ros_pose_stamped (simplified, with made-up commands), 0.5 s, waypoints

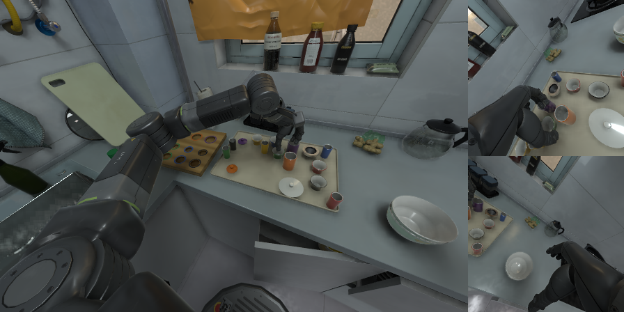R 444 -256 1054, 0 0 -100, 100 0 0, 96, tips 15 -12 123, 21 106 124, 4 106 125, -13 107 122, -28 104 102. L 574 126 914, 0 0 -100, -88 47 0, 55, tips 15 -11 124, 24 -82 125, 6 -82 125, -10 -40 66, -21 -39 59. Base. Head 32 37. Camera 146 45 1272, 58 42 -70, 52 -85 -8
right_pose: {position: {x: 0.4438, y: -0.2563, z: 1.0539}, orientation: {x: -0.707, y: -0.707, z: 0.001, w: 0.001}}
right_gripper: {position: 0.0960}
right_thumb: {thumb_x: 0.0149, thumb_y: -0.0120, thumb_z: 0.1231}
right_index: {index_x: 0.0211, index_y: 0.1056, index_z: 0.1242}
right_middle: {middle_x: 0.0039, middle_y: 0.1063, middle_z: 0.1253}
right_ring: {ring_x: -0.0126, ring_y: 0.1067, ring_z: 0.1216}
right_little: {little_x: -0.0281, little_y: 0.1043, little_z: 0.1022}
left_pose: {position: {x: 0.5736, y: 0.1264, z: 0.9141}, orientation: {x: 0.514, y: -0.858, z: -0.002, w: 0.001}}
left_gripper: {position: 0.0555}
left_thumb: {thumb_x: 0.0150, thumb_y: -0.0114, thumb_z: 0.1245}
left_index: {index_x: 0.0235, index_y: -0.0822, index_z: 0.1253}
left_middle: {middle_x: 0.0063, middle_y: -0.0816, middle_z: 0.1254}
left_ring: {ring_x: -0.0099, ring_y: -0.0398, ring_z: 0.0660}
left_little: {little_x: -0.0211, little_y: -0.0387, little_z: 0.0594}
base: {forward: 0.0000, left: 0.0000, turn_left: 0.000}
head: {pan: 0.550, tilt: 0.644}

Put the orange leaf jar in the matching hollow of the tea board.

right_pose: {position: {x: 0.4437, y: -0.2562, z: 1.0539}, orientation: {x: -0.707, y: -0.707, z: 0.000, w: 0.001}}
left_pose: {position: {x: 0.5752, y: 0.1043, z: 0.8923}, orientation: {x: 0.502, y: -0.865, z: 0.000, w: 0.001}}
left_gripper: {position: 0.0560}
left_thumb: {thumb_x: 0.0152, thumb_y: -0.0111, thumb_z: 0.1245}
left_index: {index_x: 0.0236, index_y: -0.0834, index_z: 0.1256}
left_middle: {middle_x: 0.0064, middle_y: -0.0823, middle_z: 0.1256}
left_ring: {ring_x: -0.0101, ring_y: -0.0400, ring_z: 0.0663}
left_little: {little_x: -0.0208, little_y: -0.0396, little_z: 0.0589}
base: {forward: 0.0001, left: 0.0002, turn_left: 0.000}
head: {pan: 0.542, tilt: 0.644}
